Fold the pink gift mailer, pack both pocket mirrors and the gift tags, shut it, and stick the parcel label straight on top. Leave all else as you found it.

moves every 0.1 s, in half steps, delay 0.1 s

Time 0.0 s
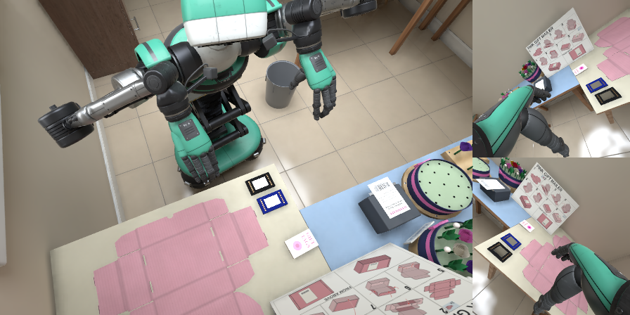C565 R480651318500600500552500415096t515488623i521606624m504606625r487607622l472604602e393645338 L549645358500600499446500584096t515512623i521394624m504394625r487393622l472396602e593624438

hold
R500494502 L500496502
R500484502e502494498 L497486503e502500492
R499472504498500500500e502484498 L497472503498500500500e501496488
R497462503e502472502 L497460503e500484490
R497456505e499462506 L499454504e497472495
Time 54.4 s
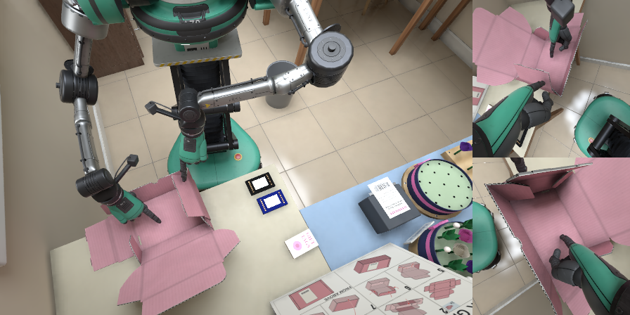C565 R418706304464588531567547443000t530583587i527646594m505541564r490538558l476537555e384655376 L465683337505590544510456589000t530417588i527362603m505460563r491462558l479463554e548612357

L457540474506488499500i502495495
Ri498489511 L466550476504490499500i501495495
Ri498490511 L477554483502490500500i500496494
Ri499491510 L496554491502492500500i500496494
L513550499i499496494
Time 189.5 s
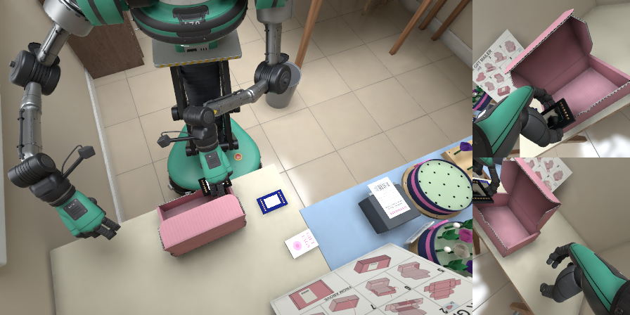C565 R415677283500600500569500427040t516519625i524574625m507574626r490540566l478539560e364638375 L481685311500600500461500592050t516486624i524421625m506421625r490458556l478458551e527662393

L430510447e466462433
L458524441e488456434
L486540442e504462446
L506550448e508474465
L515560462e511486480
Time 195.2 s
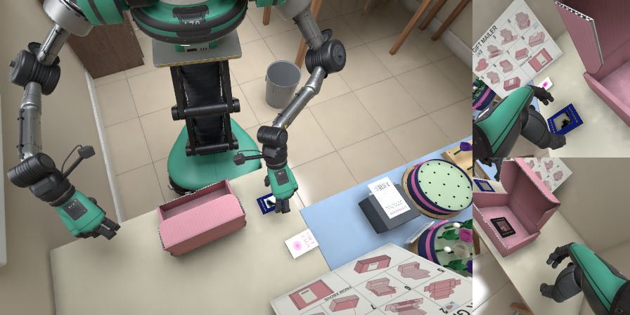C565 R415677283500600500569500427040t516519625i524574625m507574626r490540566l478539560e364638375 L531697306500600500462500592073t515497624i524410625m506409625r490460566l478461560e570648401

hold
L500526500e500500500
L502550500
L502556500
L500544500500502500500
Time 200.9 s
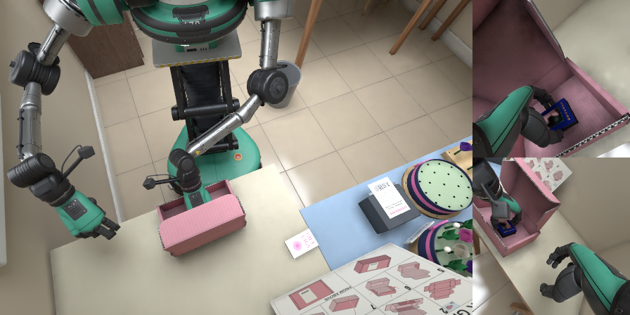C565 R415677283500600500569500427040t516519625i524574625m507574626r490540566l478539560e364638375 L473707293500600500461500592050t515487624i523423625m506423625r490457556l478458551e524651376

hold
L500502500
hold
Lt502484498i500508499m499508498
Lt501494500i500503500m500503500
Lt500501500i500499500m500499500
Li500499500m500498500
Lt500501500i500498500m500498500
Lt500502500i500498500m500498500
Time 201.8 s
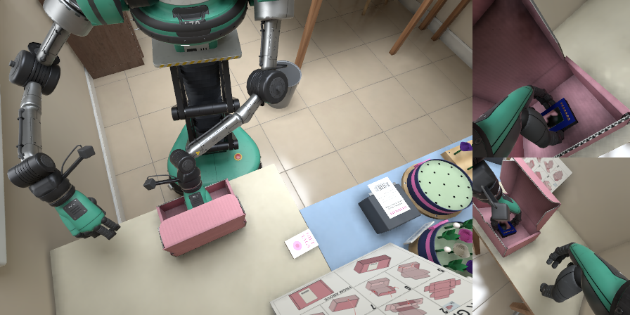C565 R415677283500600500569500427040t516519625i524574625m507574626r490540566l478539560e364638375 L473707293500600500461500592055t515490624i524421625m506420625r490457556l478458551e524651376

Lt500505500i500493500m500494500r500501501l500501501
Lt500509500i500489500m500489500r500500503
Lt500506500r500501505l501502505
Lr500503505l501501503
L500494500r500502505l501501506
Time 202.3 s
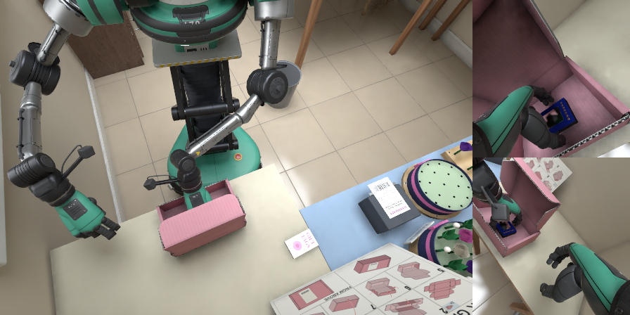C565 R415677283500600500569500427040t516519625i524574625m507574626r490540566l478539560e364638375 L473707293500600500461500592073t515497625i524410626m506409625r490459561l478460555e524651376

L500476500r500501504
L500456502l500501504
L498438508r500500502
L494430517
L486434536r500500501
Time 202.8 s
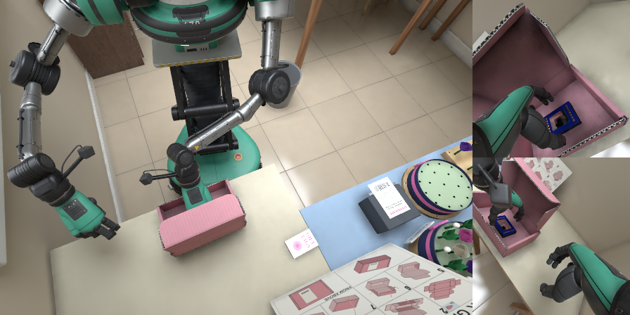C565 R415677283500600500569500427040t516519625i524574625m507574626r490540566l478539560e364638375 L472696294500600500461500592074t515498624i524410626m506409625r490460565l478461560e526651376

L479444555e511506507
L486458573e517512514
L501468578
L542482569
L582492555
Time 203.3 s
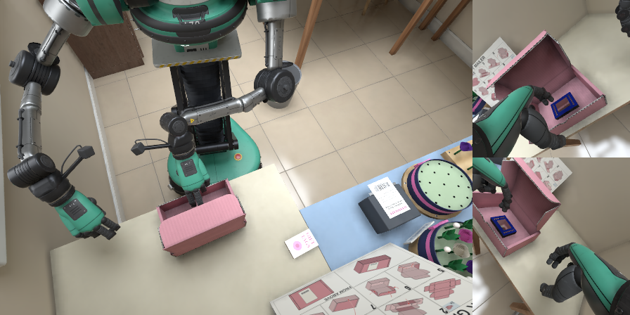C565 R414677283500600500569500427040t516519625i524574625m507574626r490540566l478539560e364638375 L475685312500600499461501592074t515498624i524409626m506409625r490460566l478461560e533654381

L604500548502498498500
L607502544e595502552
L607502543500498500500e598494555
L607502534500498500500e596486556
L608502512e582478547
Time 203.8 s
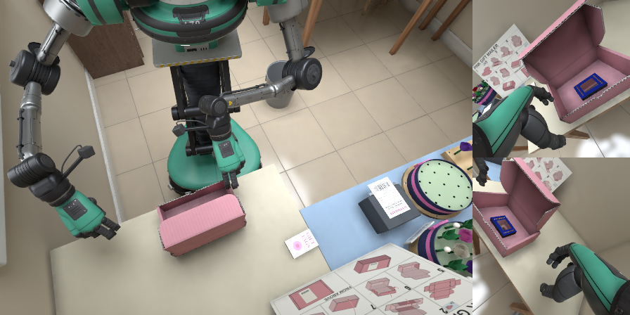C565 R415677283500600500569500427040t516519625i524574625m507574626r490540566l478539560e364638375 L499685322500600499459501591074t515498624i524409626m506409625r490460566l478461560e557655395

L605500480502498498500e567472531
L592500447e543472508
L579500421500498500500e523476487
L574498410e512478474
L572500409500498500500e505480470
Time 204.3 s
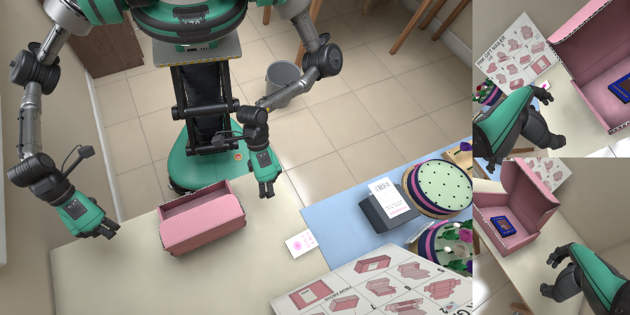C565 R415677283500600500569500427040t516519625i524574625m507574626r490540566l478539560e364638375 L524685307500600500458500591074t515498624i524409626m506409625r490460566l478461560e568648396

L572498409e499480467
L570498409498498500500e494480464
L570498409e490480461
L570500409498498500500e485478456
L569504411498498500500e480476452
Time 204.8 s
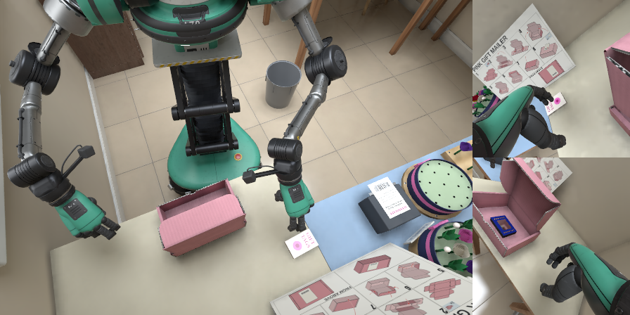C565 R415677283500600500569500427040t516519625i524574625m507574626r490540566l478539560e364638375 L541685286500600501457499590074t515498624i524409626m506409625r490460566l478461560e566643386

L564516416e474478453
L547550439e471492467
L526578465e469508481
L509562488e481512494
L500526498
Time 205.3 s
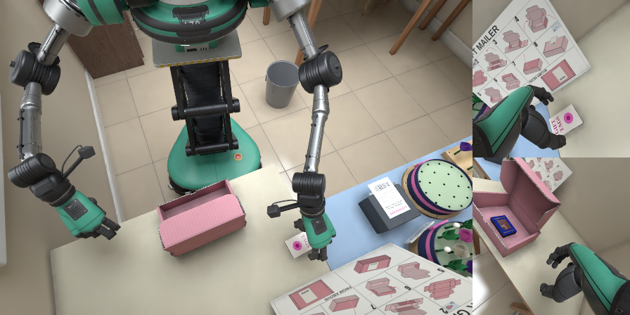C565 R415677282500600500569500427040t516519625i524574625m507574626r490540566l478539560e364638375 L552697273500600501457499590074t515498625i524409626m506409625r490460566l478461560e560641378

hold
hold
hold
L498500500500498500500
L500514500
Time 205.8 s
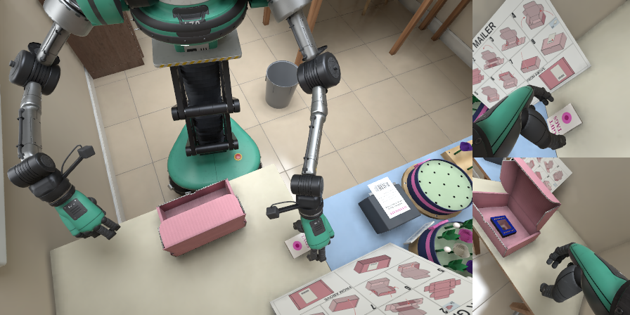C565 R415677283500600500569500427040t516519625i524574625m507574626r490540566l478539560e364638375 L552697273500600500456500590074t515498625i524409626m506409625r490460566l478461560e560641379

L502538500
L504552501
L502550500
L502538500
L500528500
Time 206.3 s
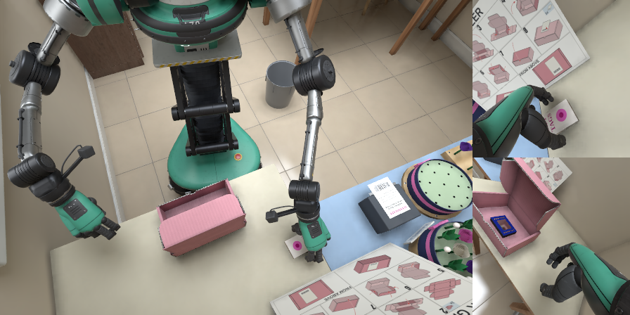C565 R415677283500600500569500427040t516519625i524574625m507574626r490540566l478539560e364638375 L552708273500600500456500590074t515498625i524409626m506409625r490460566l478461560e556643378

L500518500
hold
hold
Lt500498500i500502500m501503500
Lt500492500i500508500m500509500
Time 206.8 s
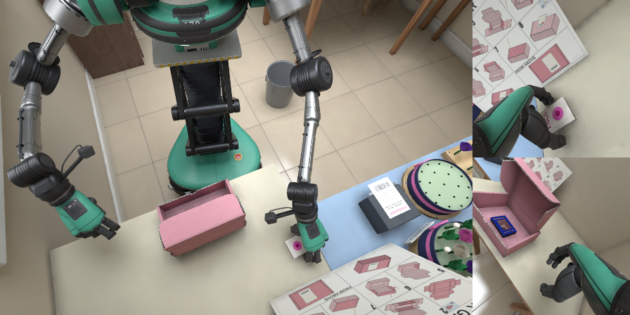C565 R415677283500600500569500427040t516519625i524574625m507574626r490540566l478539560e364638375 L552710273500600500456500590073t515497624i524410625m506409625r490460566l478461560e555643378

Lt500488500i500512500m500512500
Lt500489500i500512500m500512500
Lt500490500i500505500m500506500
Lt500501500i500501500m501500500
Lt500493499i499504499m500503499r500500499l501499499
Lt501485498i499508499m500507499r500500497l501500497
L500500500t501479497i499510499m499509498l501500497
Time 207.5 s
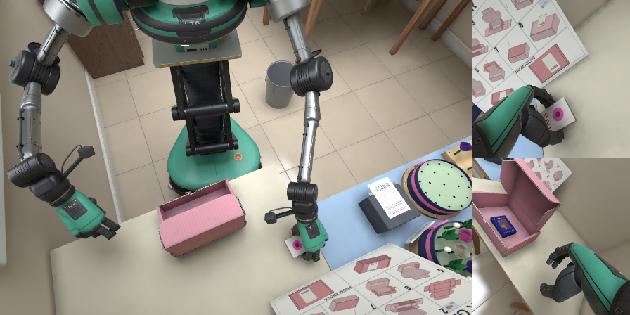C565 R415677283500600500569500427040t516519625i524574625m507574626r490540566l478539560e364638375 L552710273500600500456500590053t515488624i524421625m506420625r490460565l479461559e555643378

L502490500t501480497r500500497l501500497
L502480500t501479497i499512499m500511498r500500497l501500497
L500472500
L500468500i499512498r500500497l500500498
L500458500
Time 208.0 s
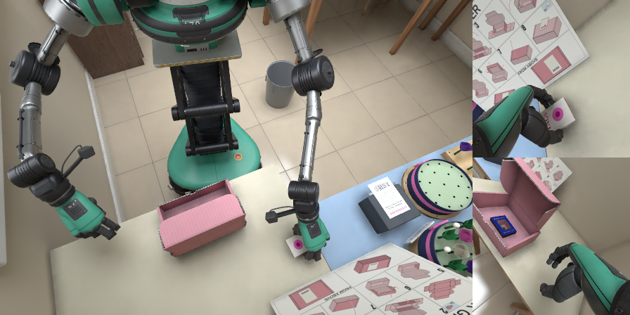C565 R415677283500600500569500427040t516519625i524574625m507574626r490540566l478539560e364638375 L553706273500600500456500590051t515487624i524422626m507421625r490460560l479461554e557643378

L500454500500502500500r500499497l500499498
L500468500
hold
Lt502479497r499499499l500499499
hold
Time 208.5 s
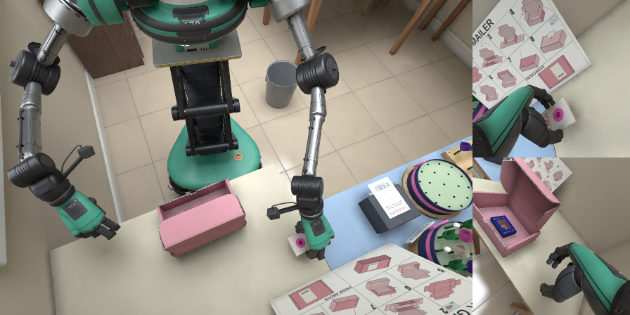C565 R415677283500600500569500427040t516519625i524574625m507574626r490540566l478539560e364638375 L553699273500600500457500590050t515487624i524422625m507422625r490459557l479459552e559642379

L498492502
L492456510t502478497m499509498r500499499l500499499e519490506
L485422523e532486513
L465426547e535498528
L445454572e530512540
L431482587502502500500
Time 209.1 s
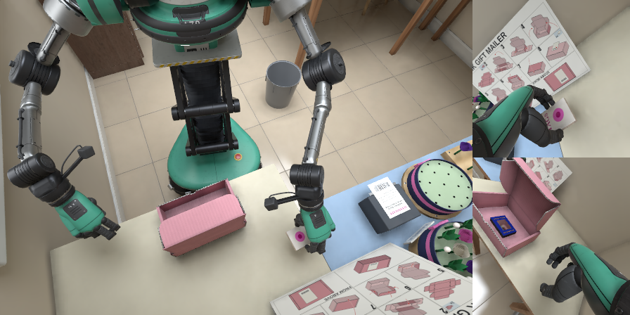C565 R415677283500600500569500427040t516519625i524574625m507574626r490540566l478539560e364638375 L547687280500600499457501590050t516487625i523422625m506422625r490458556l478458551e565642385

L428492591
L428500591
L428500591502502500500
L428500591
L428500591e500516529
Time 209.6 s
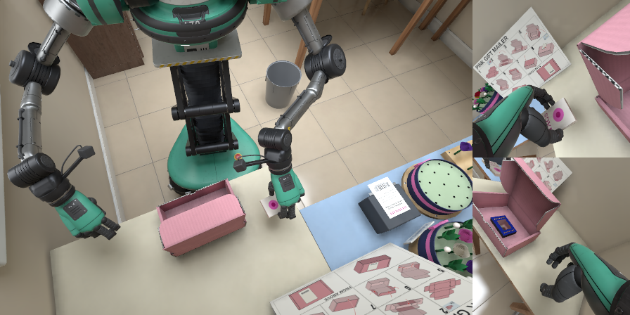C565 R415677283500600500569500427040t516519625i524574625m507574626r490540566l478539560e364638375 L527685304500600499458501591049t516486625i523422625m506422625r490458556l478458551e568647395

L428500591e497516524
L425500586502502500500
L415500567
L407500541502502500500
L405500503
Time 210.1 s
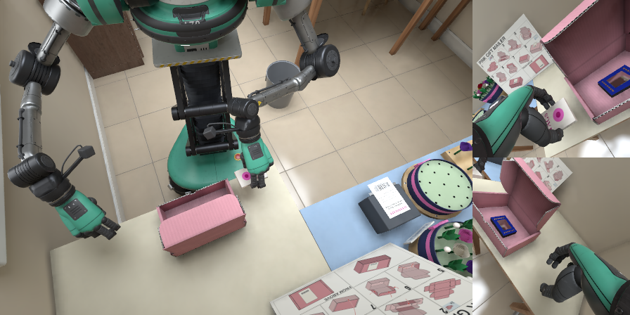C565 R415677283500600500569500427040t516519625i524574625m507574626r490540566l478539560e364638375 L506685322500600499459501591049t516486625i523422625m506422625r490458556l478458551e562653398

L410500474t500480497m500509498r500499500
L413500458500502500500e423504442
L414500454e424496444
L416498453500502500500e422492448
L417500451e420488453
